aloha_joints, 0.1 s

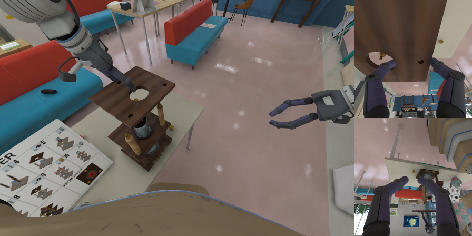R joints 128 76 -118 119 -60 27 -20, 356 -303 302, 18 55 -82, -95 32 0, 19, tips 0 -18 146, 0 18 147. L joints 134 38 -105 117 -71 19 53, 403 205 377, 30 -17 -94, 50 87 0, 72, tips 0 45 146, 0 -44 146. Torso joints 495. Base. Head 4 54. Camera 91 6 635, 59 4 -81, 7 -100 0
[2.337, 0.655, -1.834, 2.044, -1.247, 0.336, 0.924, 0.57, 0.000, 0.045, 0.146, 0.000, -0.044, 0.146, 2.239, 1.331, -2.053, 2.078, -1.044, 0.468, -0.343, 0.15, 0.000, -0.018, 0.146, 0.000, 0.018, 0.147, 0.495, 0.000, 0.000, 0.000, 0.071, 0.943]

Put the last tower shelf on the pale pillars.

[2.333, 0.654, -1.836, 2.032, -1.245, 0.339, 0.915, 0.46, 0.000, 0.019, 0.142, 0.000, -0.006, 0.137, 2.235, 1.325, -2.055, 2.070, -1.040, 0.469, -0.345, 0.15, 0.000, -0.018, 0.146, 0.000, 0.017, 0.147, 0.495, -0.027, 0.016, 0.001, 0.070, 0.942]
